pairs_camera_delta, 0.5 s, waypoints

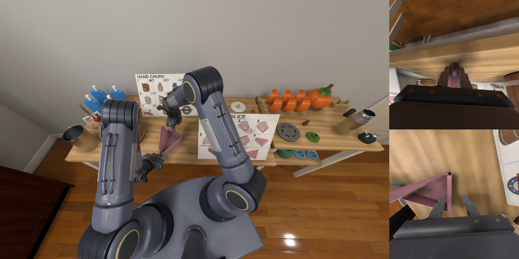R -121 -16 831, -2 54 84, 33 -79 51, 48. L -201 163 797, 29 -14 95, -91 -34 23, 23. Base. Camera 780, 0 -56 -83

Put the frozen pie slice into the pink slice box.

R: position x=+36 y=-47 z=+1 rotation rx=-0.1 ry=-14.4 rz=-16.2 grip=+6 | L: position x=+0 y=+0 z=+0 grip=-1 | base forward=+0 left=+0 turn_left=+0.0
